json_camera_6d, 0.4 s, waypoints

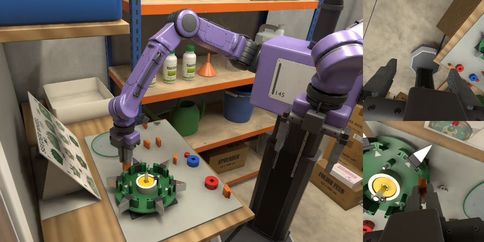R -197 135 987, -7 85 52, -85 -33 42, 13. L 258 70 589, -7 85 52, -79 -36 49, 94. Base. Camera 770, 7 -85 -52
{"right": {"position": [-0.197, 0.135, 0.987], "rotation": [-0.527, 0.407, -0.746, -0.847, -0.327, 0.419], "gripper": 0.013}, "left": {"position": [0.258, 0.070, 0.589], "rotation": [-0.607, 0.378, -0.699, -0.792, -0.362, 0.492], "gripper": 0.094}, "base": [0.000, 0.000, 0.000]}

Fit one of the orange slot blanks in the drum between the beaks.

{"right": {"position": [-0.198, 0.140, 0.988], "rotation": [-0.527, 0.407, -0.746, -0.846, -0.328, 0.420], "gripper": 0.000}, "left": {"position": [0.258, 0.070, 0.589], "rotation": [-0.607, 0.378, -0.699, -0.792, -0.363, 0.492], "gripper": 0.094}, "base": [0.001, 0.000, 0.000]}
